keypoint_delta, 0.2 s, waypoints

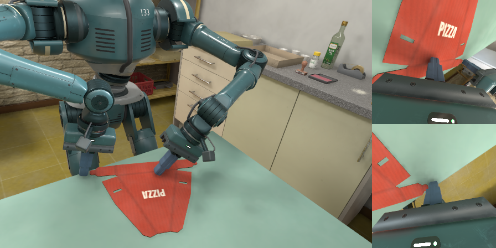R -202 452 502, -19 98 -7, -93 -20 -31, 0. L -13 451 531, -56 81 -18, -77 -59 -25, 0. Base. Camera 466, 6 49 87, 99 -13 0

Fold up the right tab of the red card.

R503503502505500501497498499 L501509499502503500502503500 B500500500
